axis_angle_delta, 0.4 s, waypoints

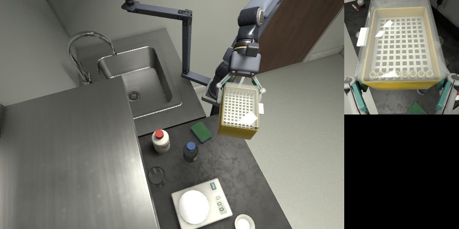R 410 91 455, 82 25 -51, 29 -96 1, 84. Camera 731 85 910, -42 -26 -87, -46 89 -4

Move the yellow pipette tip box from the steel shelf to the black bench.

position: -3.0 7.7 -13.6; rotation: 0.02 0.01 -1.00 16.0; gripper: 7.9
